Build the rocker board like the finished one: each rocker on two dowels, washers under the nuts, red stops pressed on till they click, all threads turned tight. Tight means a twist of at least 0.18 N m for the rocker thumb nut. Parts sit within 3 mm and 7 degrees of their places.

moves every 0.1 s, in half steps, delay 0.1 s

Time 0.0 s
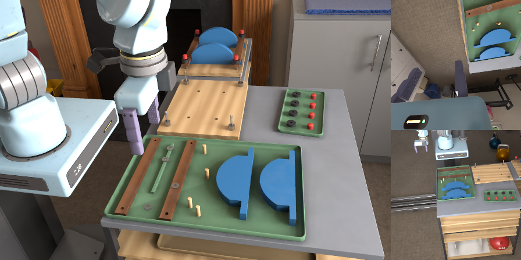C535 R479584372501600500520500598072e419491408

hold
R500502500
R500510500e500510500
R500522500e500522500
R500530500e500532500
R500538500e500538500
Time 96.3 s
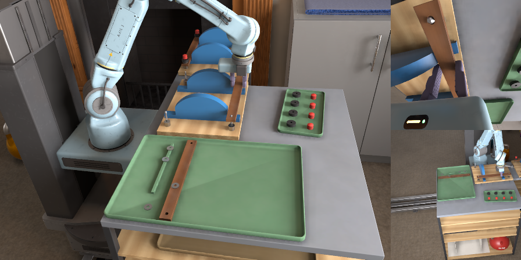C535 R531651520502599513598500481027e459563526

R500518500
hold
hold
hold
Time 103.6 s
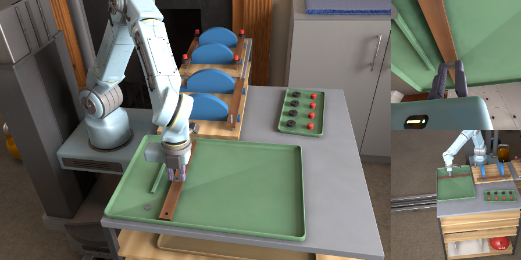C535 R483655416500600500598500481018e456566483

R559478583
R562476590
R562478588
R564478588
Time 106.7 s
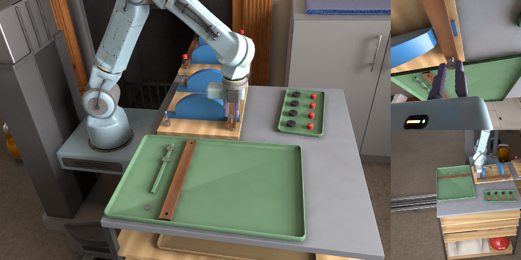C535 R520648471500600501598500481018e459562512

hold
R500520500
R500536500
R500530500
hold
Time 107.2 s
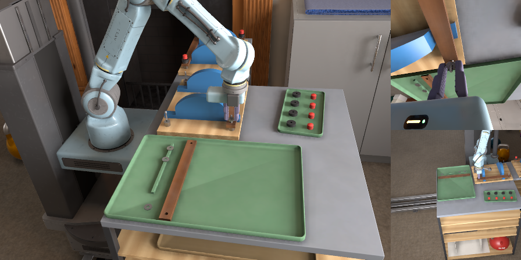C535 R520652471500600501598501481018e461563512

hold
hold
R500500500502500500510
R500500500502500500507
hold
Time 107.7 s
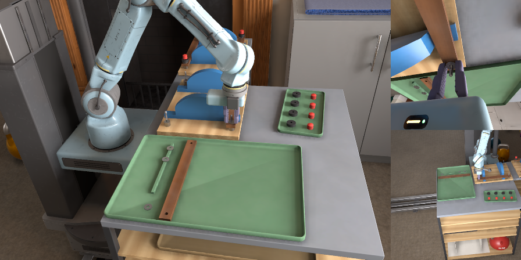C535 R520653471500600501598501481019e462564512

hold
hold
hold
R502478500
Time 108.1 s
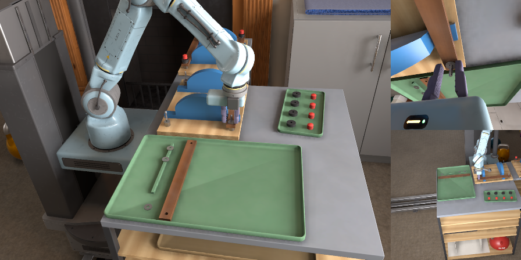C535 R520653471500600502598501481025e462564512

R502458500
R500454498
R495464493500500500510
R480484481
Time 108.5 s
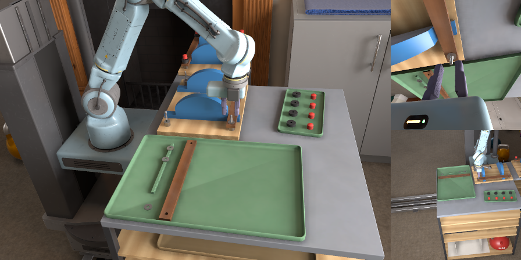C535 R520645471500600502598501481025e459562512

R464506467504500499500
R447520450506500499500
R434524440508500499500
R428526435508500497500
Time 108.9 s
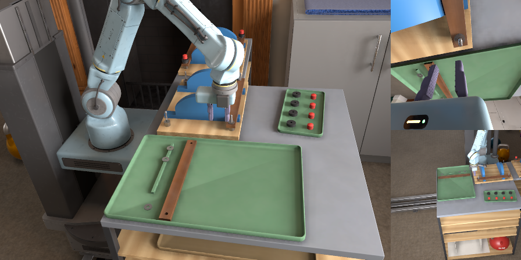C535 R511647463500600505598501481035e455561509

R426528435508500497500
R428526437508500499500
R436524442506500499500
R448520452504502499500
